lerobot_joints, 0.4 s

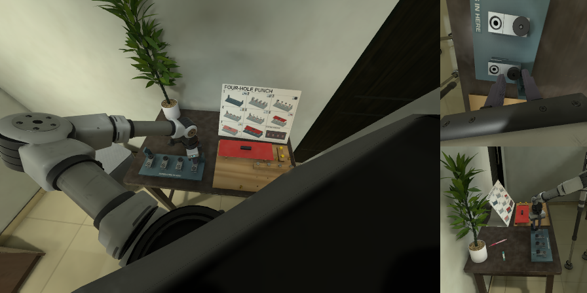R joints -36 107 119 118 87 57 27, 647 -109 72, 0 0 -100, 97 -23 0, 31. Torso joints 670. Camera 235 -35 703, 53 -28 -80, -47 -88 0
{"j1.pos": -35.5, "j2.pos": 107.2, "j3.pos": 118.8, "j4.pos": 117.6, "j5.pos": 87.0, "j6.pos": 57.0, "j7.pos": 26.5, "grip.pos": 28, "t1.pos": 669.6}

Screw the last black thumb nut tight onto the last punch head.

{"j1.pos": -34.9, "j2.pos": 108.2, "j3.pos": 119.7, "j4.pos": 117.5, "j5.pos": 85.9, "j6.pos": 56.1, "j7.pos": -25.9, "grip.pos": 28, "t1.pos": 669.6}
